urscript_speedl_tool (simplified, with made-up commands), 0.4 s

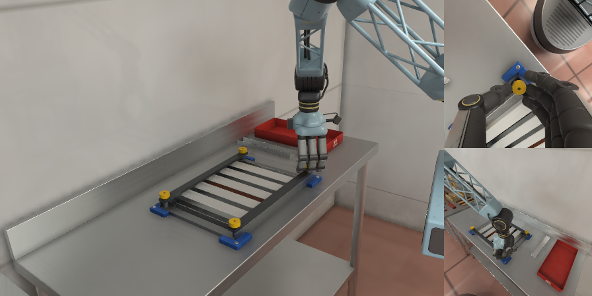R 241 599 1228, 0 100 -3, 8 -3 -100, 26, tips 0 -24 174, 30 21 177, 0 26 178, -30 21 177. Camera 665, -2 40 92, 100 5 0

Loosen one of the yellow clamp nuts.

speedl(in_tool([0.000, -0.001, 0.000, 0.00, 0.02, -0.57]), a=5)
rq_move(236)
set_thumb([0.000, 0.000, 0.000])
set_index([0.000, 0.000, 0.000])
set_middle([0.000, 0.000, 0.000])
set_ring([0.000, 0.000, 0.000])
